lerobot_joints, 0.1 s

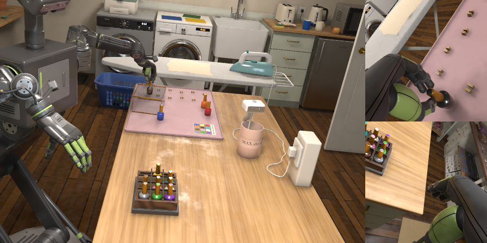R joints 138 86 -118 131 83 -73 39, 385 -312 1058, 1 0 -100, 99 15 1, 96, tips 15 -12 123, 21 106 124, 4 106 125, -13 107 122, -28 104 102. L joints 86 130 -99 93 56 -52 62, 98 781 918, 2 7 -100, -12 -99 -7, 15, tips 15 -33 123, 24 -63 125, 6 -64 124, -10 -41 65, -21 -39 59. Torso joints 400. Base. Camera 969 -1081 1626, -30 86 -41, 92 38 11
{"right_j1.pos": 137.7, "right_j2.pos": 86.1, "right_j3.pos": -117.5, "right_j4.pos": 131.3, "right_j5.pos": 82.9, "right_j6.pos": -73.3, "right_j7.pos": 38.6, "right_grip.pos": 100, "right_thumb_x.pos": 15.0, "right_thumb_y.pos": -12.0, "right_thumb_z.pos": 123.1, "right_index_x.pos": 21.1, "right_index_y.pos": 105.7, "right_index_z.pos": 124.2, "right_middle_x.pos": 4.0, "right_middle_y.pos": 106.3, "right_middle_z.pos": 125.3, "right_ring_x.pos": -12.5, "right_ring_y.pos": 106.7, "right_ring_z.pos": 121.6, "right_little_x.pos": -28.1, "right_little_y.pos": 104.4, "right_little_z.pos": 102.2, "left_j1.pos": 86.2, "left_j2.pos": 129.7, "left_j3.pos": -99.4, "left_j4.pos": 92.7, "left_j5.pos": 55.8, "left_j6.pos": -51.8, "left_j7.pos": 61.9, "left_grip.pos": 16, "left_thumb_x.pos": 15.5, "left_thumb_y.pos": -33.3, "left_thumb_z.pos": 123.2, "left_index_x.pos": 23.5, "left_index_y.pos": -63.1, "left_index_z.pos": 124.6, "left_middle_x.pos": 5.8, "left_middle_y.pos": -63.7, "left_middle_z.pos": 124.2, "left_ring_x.pos": -10.0, "left_ring_y.pos": -40.7, "left_ring_z.pos": 65.3, "left_little_x.pos": -20.9, "left_little_y.pos": -39.4, "left_little_z.pos": 59.0, "t1.pos": 400.4, "forward.pos": 0.0, "left.pos": 0.0, "turn_left.pos": 0.0}

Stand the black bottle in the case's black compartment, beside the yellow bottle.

{"right_j1.pos": 137.7, "right_j2.pos": 86.1, "right_j3.pos": -117.5, "right_j4.pos": 131.3, "right_j5.pos": 82.9, "right_j6.pos": -73.3, "right_j7.pos": 38.6, "right_grip.pos": 100, "right_thumb_x.pos": 14.9, "right_thumb_y.pos": -12.0, "right_thumb_z.pos": 123.1, "right_index_x.pos": 21.1, "right_index_y.pos": 105.6, "right_index_z.pos": 124.3, "right_middle_x.pos": 3.9, "right_middle_y.pos": 106.3, "right_middle_z.pos": 125.3, "right_ring_x.pos": -12.6, "right_ring_y.pos": 106.7, "right_ring_z.pos": 121.6, "right_little_x.pos": -28.2, "right_little_y.pos": 104.3, "right_little_z.pos": 102.2, "left_j1.pos": 85.9, "left_j2.pos": 129.9, "left_j3.pos": -98.8, "left_j4.pos": 93.0, "left_j5.pos": 56.1, "left_j6.pos": -52.1, "left_j7.pos": 61.7, "left_grip.pos": 0, "left_thumb_x.pos": 16.6, "left_thumb_y.pos": -48.3, "left_thumb_z.pos": 118.5, "left_index_x.pos": 22.5, "left_index_y.pos": -54.8, "left_index_z.pos": 122.6, "left_middle_x.pos": 5.8, "left_middle_y.pos": -56.4, "left_middle_z.pos": 122.2, "left_ring_x.pos": -10.0, "left_ring_y.pos": -40.8, "left_ring_z.pos": 62.2, "left_little_x.pos": -21.3, "left_little_y.pos": -39.4, "left_little_z.pos": 56.0, "t1.pos": 400.4, "forward.pos": -0.2, "left.pos": 0.1, "turn_left.pos": 0.0}
